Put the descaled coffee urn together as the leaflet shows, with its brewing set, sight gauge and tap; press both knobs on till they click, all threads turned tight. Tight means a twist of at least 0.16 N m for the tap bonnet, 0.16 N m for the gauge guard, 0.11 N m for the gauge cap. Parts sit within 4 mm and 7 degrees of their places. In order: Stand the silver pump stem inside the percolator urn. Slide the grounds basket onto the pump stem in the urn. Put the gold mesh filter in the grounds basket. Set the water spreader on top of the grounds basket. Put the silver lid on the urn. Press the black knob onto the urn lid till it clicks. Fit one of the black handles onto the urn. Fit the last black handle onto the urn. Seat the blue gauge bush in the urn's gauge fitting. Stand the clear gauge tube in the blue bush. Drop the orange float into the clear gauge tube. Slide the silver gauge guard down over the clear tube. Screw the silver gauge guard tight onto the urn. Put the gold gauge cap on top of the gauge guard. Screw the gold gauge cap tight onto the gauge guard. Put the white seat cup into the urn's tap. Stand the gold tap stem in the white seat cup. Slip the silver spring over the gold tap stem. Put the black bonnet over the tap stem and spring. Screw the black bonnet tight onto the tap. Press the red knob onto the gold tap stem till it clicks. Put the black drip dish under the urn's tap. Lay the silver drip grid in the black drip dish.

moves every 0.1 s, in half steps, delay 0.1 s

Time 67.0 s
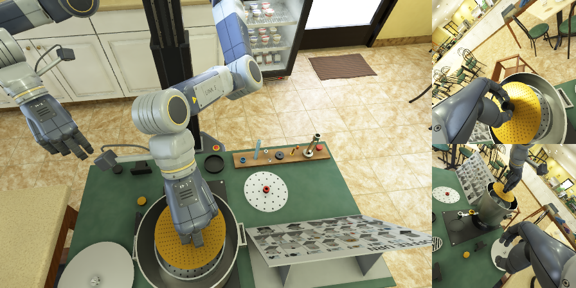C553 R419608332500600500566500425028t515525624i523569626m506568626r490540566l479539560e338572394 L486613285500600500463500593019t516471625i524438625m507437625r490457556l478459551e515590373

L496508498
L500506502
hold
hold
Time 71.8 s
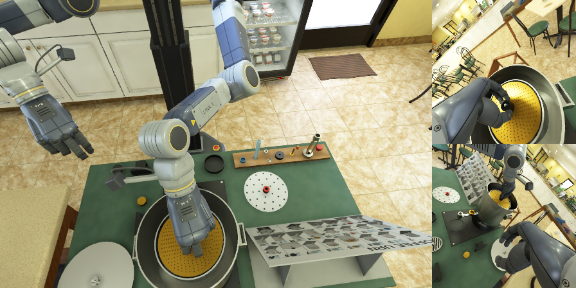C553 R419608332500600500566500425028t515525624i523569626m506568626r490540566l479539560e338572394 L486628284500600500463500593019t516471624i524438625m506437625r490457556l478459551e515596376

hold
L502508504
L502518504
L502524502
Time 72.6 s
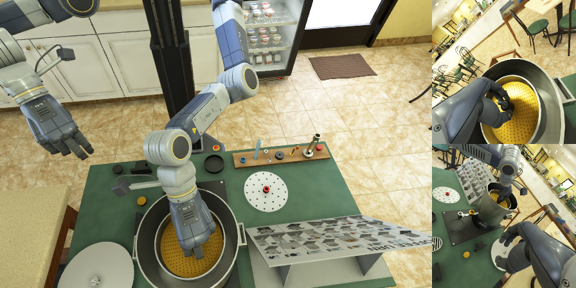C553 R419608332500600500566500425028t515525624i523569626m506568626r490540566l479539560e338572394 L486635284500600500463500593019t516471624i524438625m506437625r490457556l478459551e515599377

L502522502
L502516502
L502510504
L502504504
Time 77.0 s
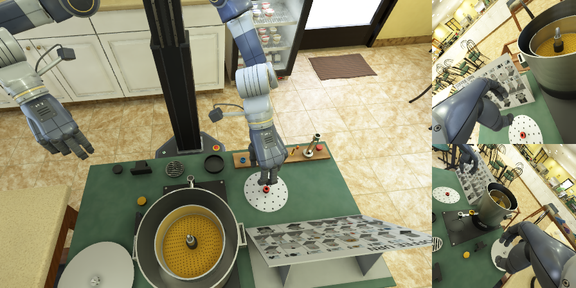C553 R419608332500600500566500425028t515525624i523569626m506568626r490540566l479539560e338572394 L531635329500600500462500593037t515479624i524427626m507427625r490460566l479461559e537627420

L551582552
L545586547
L540588542
L533592534
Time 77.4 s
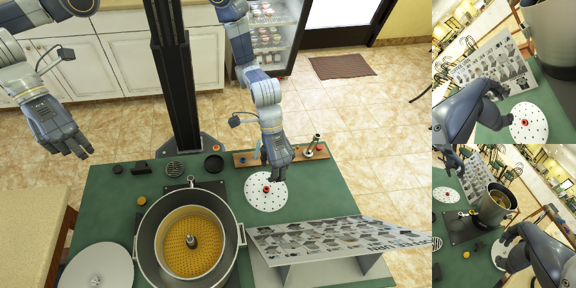C553 R419608332500600500566500425028t515525624i523569626m506568626r490540566l479539560e338572394 L541654340500600500462500593037t515479624i524427626m507427625r490460566l479461559e525634437

L525594527
L516590518
L509582511
L505570507
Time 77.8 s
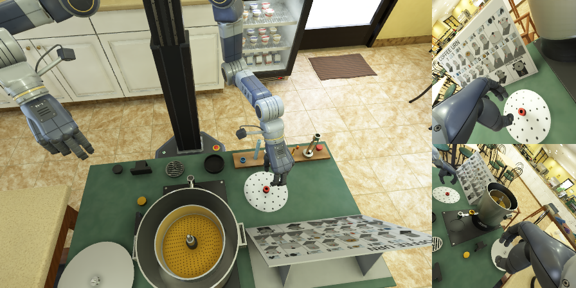C553 R419608332500600500566500425028t515525624i523569626m506568626r490540566l479539560e338572394 L546674344500600501463499593037t515479624i524427626m507427625r490460566l479461559e515636443

L504556504
L500540504
L500526502
L500514500
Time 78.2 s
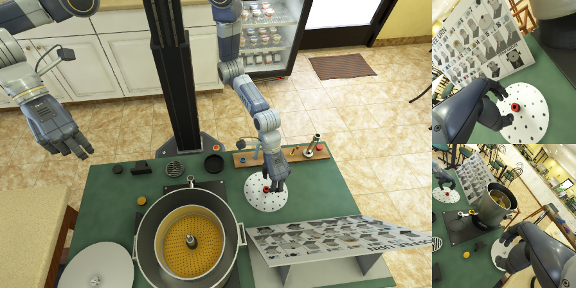C553 R419608332500600500566500425028t515525624i523569626m506568626r490540566l479539560e338572394 L546685345500600501462499593037t515479624i524427626m507427625r490460566l479461559e513636443

L500506502
L502502502
L502500502
hold
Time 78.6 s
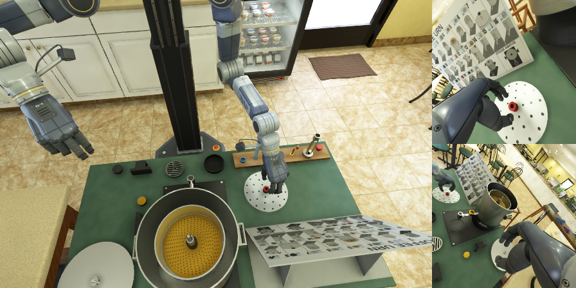C553 R419608332500600500566500425028t515525624i523569626m506568626r490540566l479539560e338572394 L546687345500600501462499593037t515479624i524427626m507427625r490460566l479461559e513636443

hold
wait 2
L498500500
hold
hold
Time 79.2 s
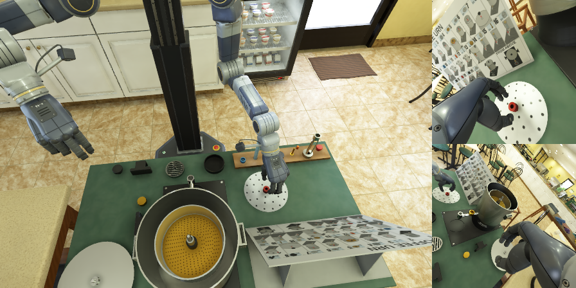C553 R419608332500600500566500425028t515525624i523569626m506568626r490540566l479539560e338572394 L546687345500600500462500593037t515479624i524427626m507427625r490460566l479461559e513636443

hold
L500508500
L498520500
L498526498
L498528498498502500500
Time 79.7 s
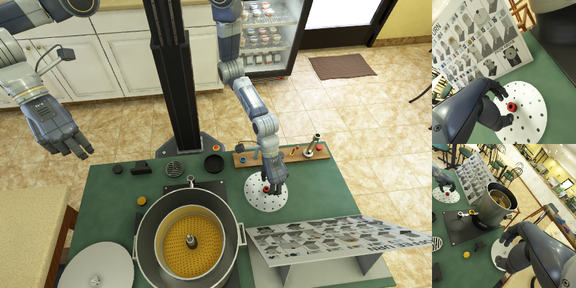C553 R419608332500600500566500425028t515525624i523569626m506568626r490540566l479539560e338572394 L546690344500600501462499593037t515479624i524427626m507427625r490460566l479461559e514636443

L500524500
L500520502
L500510502
hold
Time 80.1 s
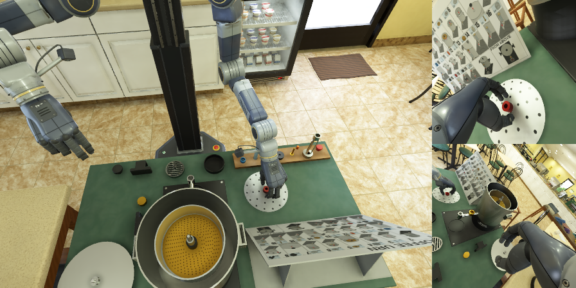C553 R419608332500600500566500425028t515525624i523569626m506568626r490540566l479539560e338572394 L546695344500600500463500593037t515479624i524427626m507427625r490460566l479461559e514636443

hold
Lt500496500i500505500m500504500
Lt500495500i500506500m500505500
Li500506500m500505500
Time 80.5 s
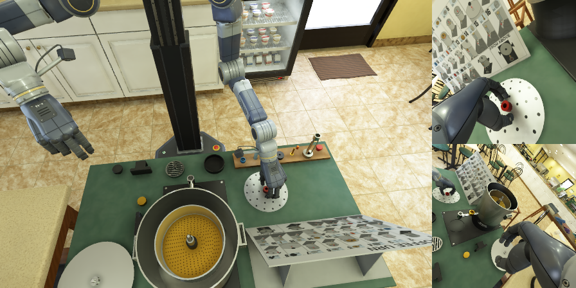C553 R419608332500600500566500425028t515525624i523569626m506568626r490540566l479539560e338572394 L546695344500600500463500593030t515476624i524431626m507431625r490460566l479461559e514636443

Lt500496500i500506500m500505500
Lt500496500i500506500m500505500
Lt500496500i500506500m500505500
Lt500496500i500507500m500505500
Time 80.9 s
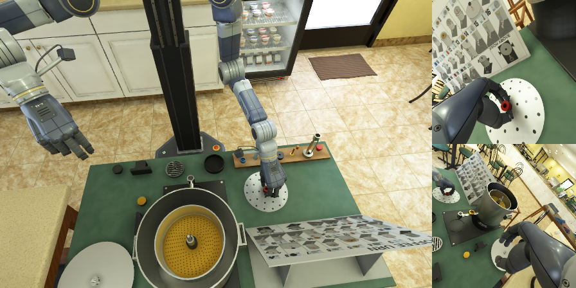C553 R419608332500600500566500425028t515525624i523569626m506568626r490540566l479539560e338572394 L546695344500600500463500593021t516472624i524437626m507436625r490460566l479461559e514636443

Lt499496500i500507500m500501500
Lt500499499i500502499m500501499
Lt500494498i499503498m500503498r500500499l500500499
Lt501492498m499504498r500500497l501500497
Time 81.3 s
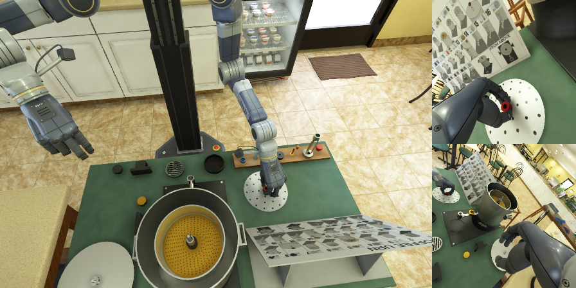C553 R419608332500600500566500425028t515525624i523569626m506568626r490540566l479539560e338572394 L546695344500600500463500593017t515471624i524441626m507438625r490460565l479461559e514636443

Lt501493499m500503499
Lr500500497l501500497
Lr500500497
Ll500499498
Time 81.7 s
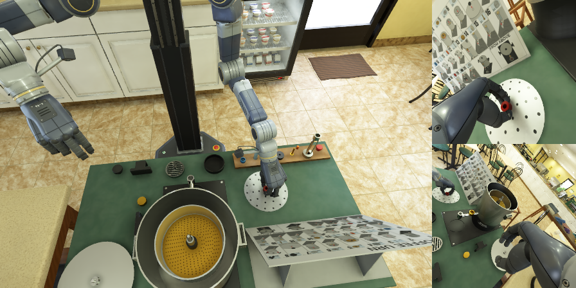C553 R419608332500600500566500425028t515525624i523569626m506568626r490540566l479539560e338572394 L546695344500600500463500593016t515471624i524441625m507438625r490460562l479461556e514636443

Lr500499497
L500492502i499504499m499504499l500499498
L500486502t500493498
L502476502r500499498l500499499
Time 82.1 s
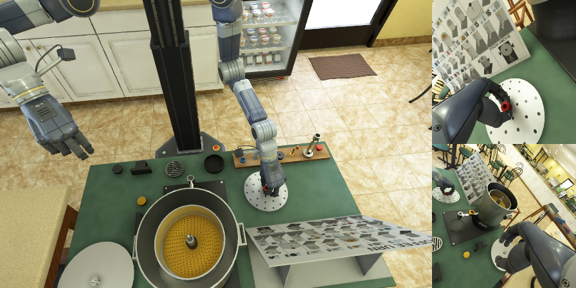C553 R419608332500600500566500425028t515525624i523569626m506568626r490540566l479539560e338572394 L546694344500600500463500593016t515471624i524441626m506438625r490459559l479460553e514636443

L502464502l500499499
L500450502
L500440502t501492498e512498501
L500432502r499499499l500500499
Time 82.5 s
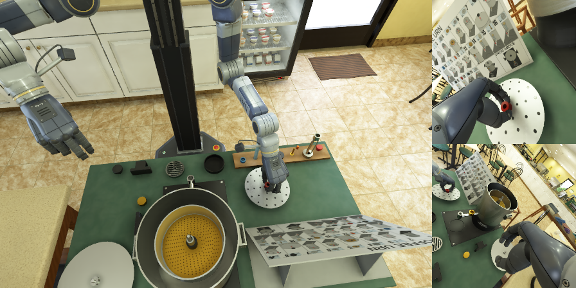C553 R419608332500600500566500425028t515525624i523569626m506568626r490540566l479539560e338572394 L546686344500600500463500593016t515470624i524441626m506438625r490458558l478459552e513636443

L502426502
L500424502r500499499l500499499
L500424502
L500424502
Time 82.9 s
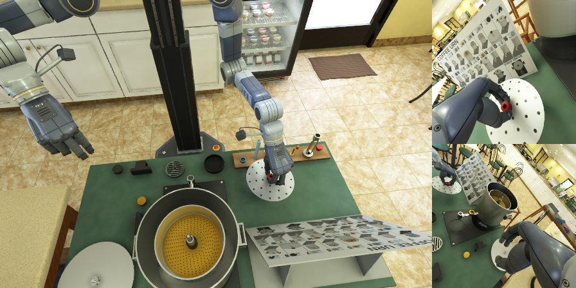C553 R419608332500600500566500425028t515525624i523569626m506568626r490540566l479539560e338572394 L546667344500600500463500593016t515470624i524441626m506438625r490457556l478458551e517636442

L500424500
L498424500
L496424498
L491424491
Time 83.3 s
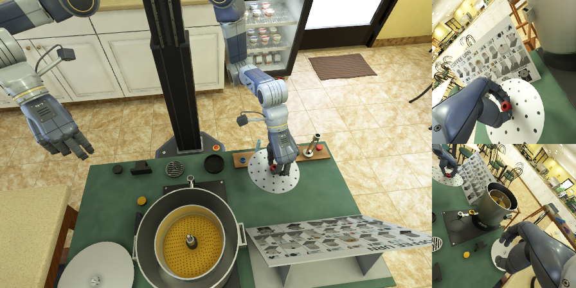C553 R419608332500600500566500425028t515525624i523569626m506568626r490540566l479539560e338572394 L545653344500600500463500593016t515470624i524441626m506438625r490457556l478458551e523635439

L484424484e561478458
L474424477
L465424468
L458426459
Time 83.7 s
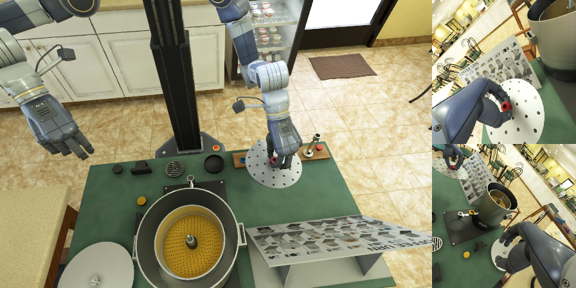C553 R419608332500600500566500425028t515525624i523569626m506568626r490540566l479539560e338572394 L540634338500600500463500593016t515470624i524441626m506438625r490457556l478458551e537628426

L451428453
L445428448
L439430445
L438436443
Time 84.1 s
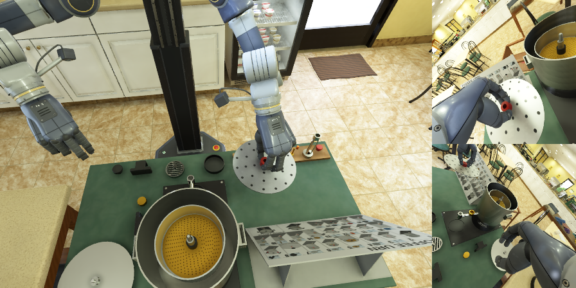C553 R419608332500600500566500425028t515525624i523569626m506568626r490540566l479539560e338572394 L528619326500600500463500593016t515470624i524441626m506438625r490457556l478458551e542617406

L436444441e491440415
L432454436e480440421
L431466434
L429480432t499492498
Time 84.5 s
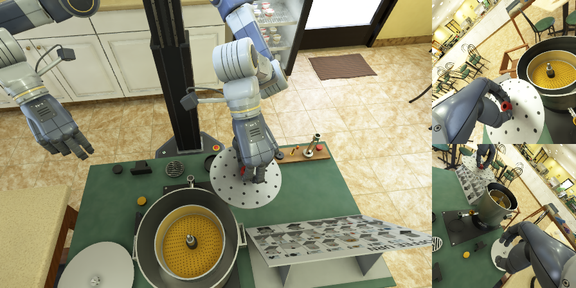C553 R419608332500600500566500425028t515525624i523569626m506568626r490540566l479539560e338572394 L515610314500600500463500593016t515470624i524441626m506438625r490457556l478458551e540607392

L427492430
L427504430
L429512432
L436516439
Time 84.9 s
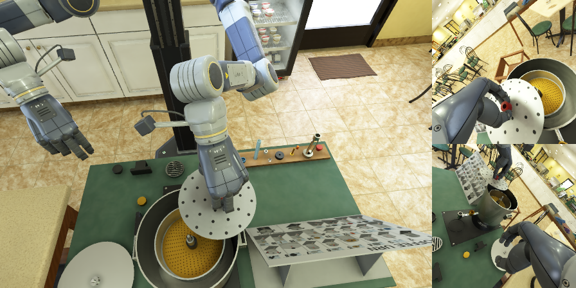C553 R419608332500600500566500425028t515525624i523569626m506568626r490540566l479539560e338572394 L497609296500600501463499593016t514470624i524441626m506438625r490457556l478458551e525596378

L445518448
L460520460
L471520471
L484518482
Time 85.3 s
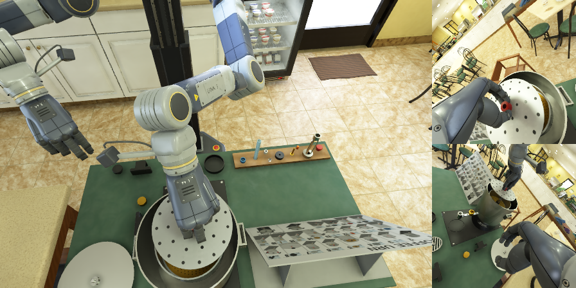C553 R419608331500600500566500425028t515525624i523569626m506568626r490540566l479539560e338572394 L487613287500600501463500593016t514470624i524441626m506438625r490457556l478458551e517591374

L493512491
L498508498
L502506502t501492498m500505498
hold
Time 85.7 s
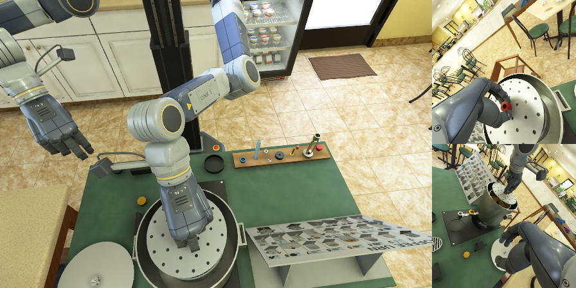C553 R419608332500600500566500425028t515525624i523569626m506568626r490540566l479539560e338572394 L485616284500600500463500593016t514470624i524441626m506438625r490457556l478458551e514591373

L502500502
hold
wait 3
L504496504
hold
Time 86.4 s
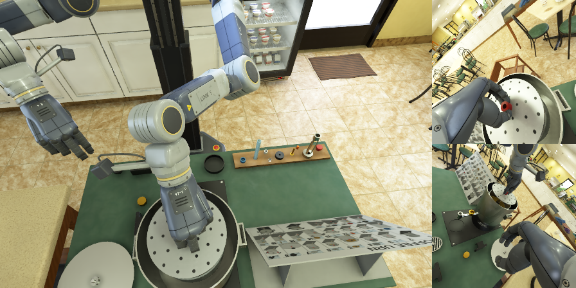C553 R419608332500600500566500425028t515525624i523569626m506568626r490540566l479539560e338572394 L485616284500600500463500593016t515470624i524441626m506438625r490457556l478458551e514591373

hold
hold
L502506502
L502514500
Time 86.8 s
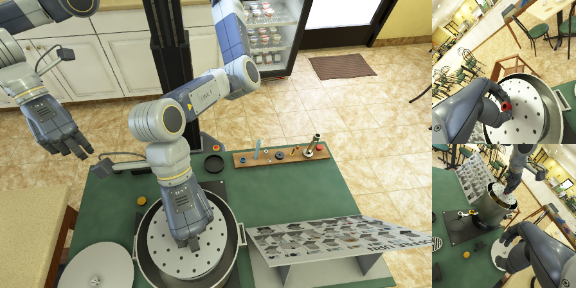C553 R419608332500600500566500425028t515525624i523569626m506568626r490540566l479539560e338572394 L485617284500600500463500593016t515470624i524441626m506438625r490457556l478458551e514591373

L502520500
L502522502
L502518504e504502500
L502512502
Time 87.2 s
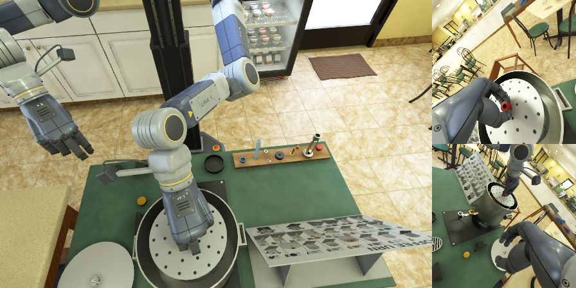C553 R419608332500600500566500425028t515525624i523569626m506568626r490540566l479539560e338572394 L485622284501600500463500593016t515470624i524441626m506438625r490457556l478458551e515593374

L504506502
L504506504
L502504502
L502500502
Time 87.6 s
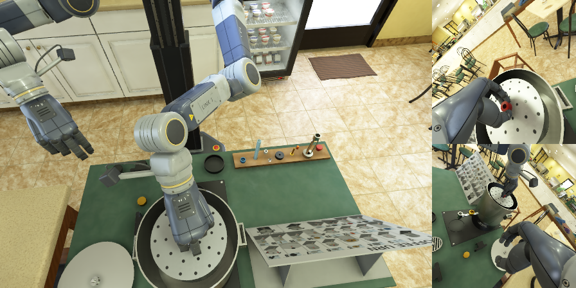C553 R419608332500600500566500425028t515525624i523569626m506568626r490540566l479539560e338572394 L485623284500600500463500593016t515470624i524441626m506438625r490457556l478458551e515593374

hold
hold
L502508504
L502520504
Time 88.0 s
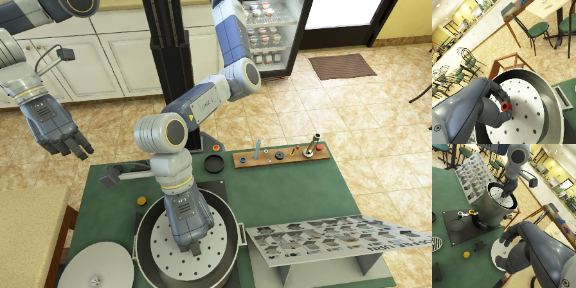C553 R419608332500600500566500425028t515525624i523569626m506568626r490540566l479539560e338572394 L485624284500600500463500593016t515470624i524441626m506438625r490457556l478458551e515594375

L502520502
L502514502
hold
hold
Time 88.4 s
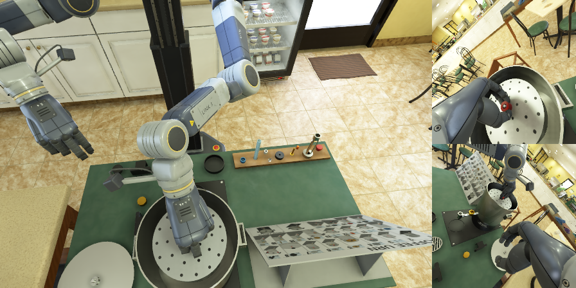C553 R419608332500600500566500425028t515525624i523569626m506568626r490540566l479539560e338572394 L485628284500600500463500593016t515470624i524441626m506438625r490457556l478458551e515595375

hold
Lt501496499i500502499m500502499
Lt499500500i500501500m500501500
Lt500502500i500498500m500498500
Lt500503500i500497500m500497500
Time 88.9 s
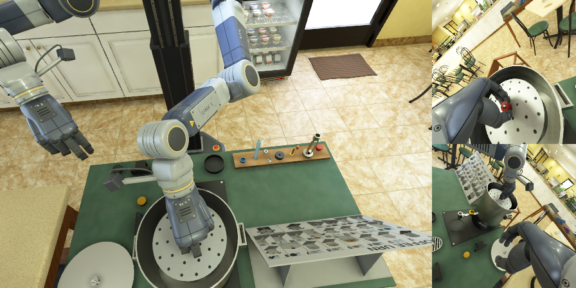C553 R419608332500600500566500425028t515525624i523569626m506568626r490540566l479539560e338572394 L485628284500600500463500593017t515472624i524441626m506438626r490457556l478458551e515595375

Lt500503500i500496500m500496500
Lt500507500i500489500m500492500r500501502l500501501
Lt500505500i500490500m500493500r500502504l501502505
Lr500501504l500501503
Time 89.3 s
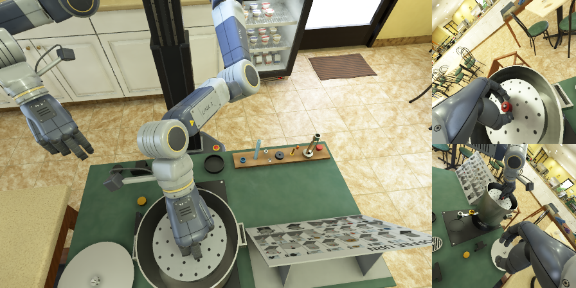C553 R419608332500600500566500425028t515525624i523569626m506568626r490540566l479539560e338572394 L485627284500600500463500593033t515478624i524431626m506430625r490458558l478459553e515595375

Lr500501503l501502503
Lr500500502l501502503
L502500504r500500502
Lr500500502l500500502
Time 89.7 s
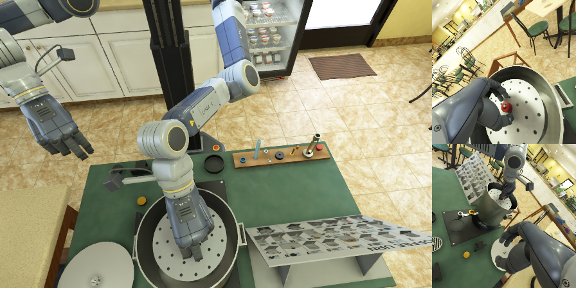C553 R419608332500600500566500425028t515525624i523569626m506568626r490540566l479539560e338572394 L485628284500600500463500593036t515479624i524428626m506428625r490459562l479462557e515595375

Lr500500502l500500502
Lr500500502
Lr500500502
L502490502
L502474502r500501501l500499501
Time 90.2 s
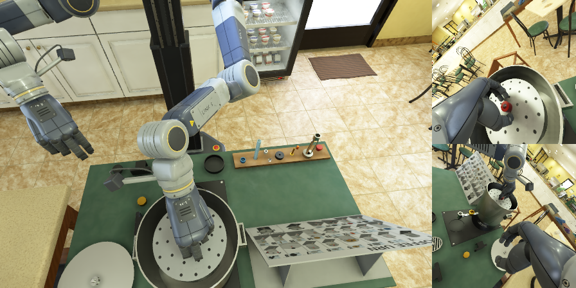C553 R419608332500600500566500425028t515525624i523569626m506568626r490540566l479539560e338572394 L485627284500600500463500593036t515479624i524428626m506428625r490459565l479462559e515595375

L502452502
L502432504
L502412504
L502400502
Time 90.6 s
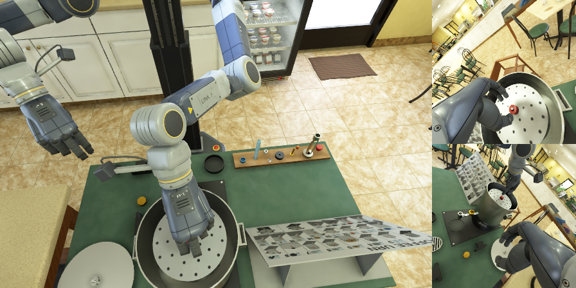C553 R419608332500600500566500425028t515525624i523569626m506568626r490540566l479539560e338572394 L485613284500600500463500593036t515479624i524428626m506428625r490460566l479461560e515589372

L502394502
L502392504e492430479
L502398504
L504410502
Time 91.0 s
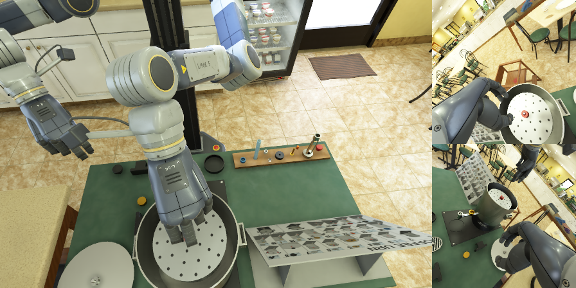C553 R419608332500600500566500425028t515525624i523569626m506568626r490540566l479539560e338572394 L485590284500600500463500593036t515479624i524428626m506428625r490460566l479461560e513575368

L502428502
L502448504
L502470504
hold
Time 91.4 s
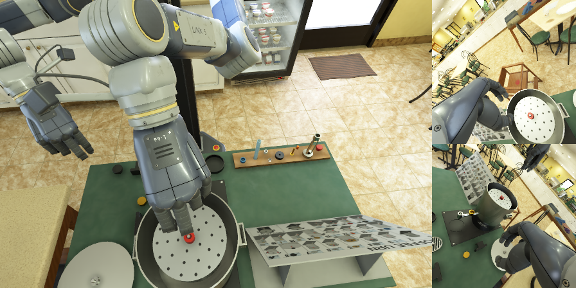C553 R419608332500600500566500425028t515525624i523569626m506568626r490540566l479539560e338572394 L485578284500600500463500593036t515479624i524428626m506428625r490460566l479461560e511567367

hold
hold
hold
hold
R502506502e502506498 L502504504e500504498
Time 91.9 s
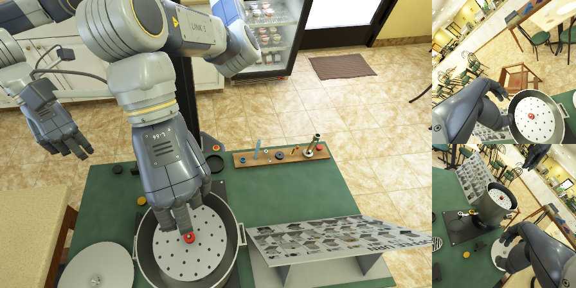C553 R419608332500600500566500425028t515525624i523569626m506568626r490540566l479539560e338572394 L485578284500600500463500593036t515479624i524428626m506428625r490460566l479461560e511567367

R502516502e502518498 L502516504e500516498
R502528502e502532496 L504530502e498528500
R502540502e502540498 L504542502e500540500
R502548502e502544498 L502548502e500544500
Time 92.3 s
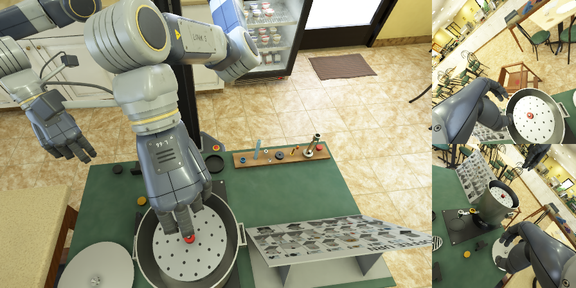C553 R419615332500600500566500425028t515525624i523569626m506568626r490540566l479539560e338578394 L485585284500600500463500593036t515479624i524428626m506428625r490460566l479461560e511573367

R502546502e502546498 L502546502e498542500
R502538504e502540498 L502536504e498536500
R502532504e500534498 L502530504e498532500
R502534504e500536496 L502534504e498534500
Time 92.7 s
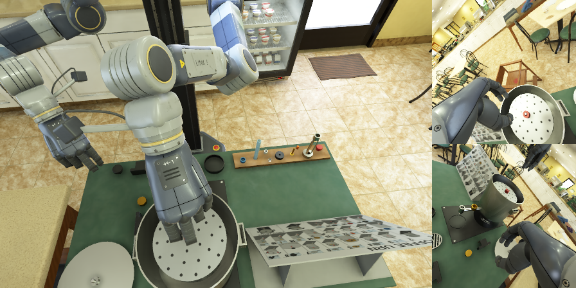C553 R419623332500600500566500425028t515525624i523569626m506568626r490540566l479539560e338585395 L485593284500600500463500593036t515479624i524428626m506428625r490460566l479461560e511580367

R502540502e502544496 L502542504e498542500
R502542502e502544496 L502542502e498542500
R502540502e502542496 L502540502e496540500
R502540502e502542496 L502540502e498540500
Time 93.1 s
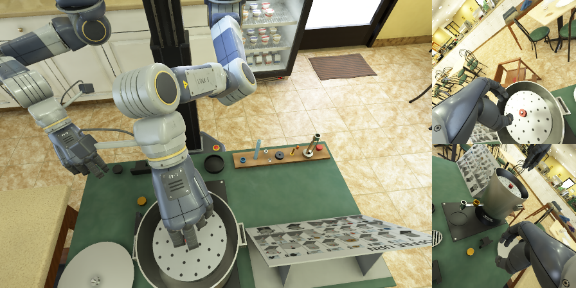C553 R419634332500600500566500425028t515525624i523569626m506568626r490540566l479539560e338597395 L485603284500600500463500593036t515479624i524428626m506428625r490460566l479461560e511591367

R502540502e502542496 L504540504e498540500
R502538502e502540496 L504538504e498538500
R504536502e502538496 L502538504e498536500
R502532502e502534496 L502532502e498532500
